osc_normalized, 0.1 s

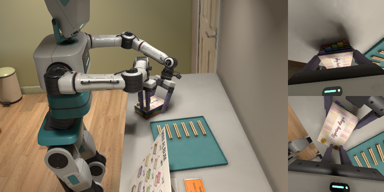R 409 32 884, 0 0 -100, 81 -58 0, 29. L 476 115 836, -36 -25 -90, 57 -82 0, 111. Base. Camera 387 -1418 1761, 1 87 -49, 100 -5 -6

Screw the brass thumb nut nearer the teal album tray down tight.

[0.000, 0.000, 0.000, 0.000, 0.000, 0.000, 1.00, 0.000, 0.000, 0.000, 0.000, 0.000, 0.000, -0.73, 0.000, 0.000, 0.000]
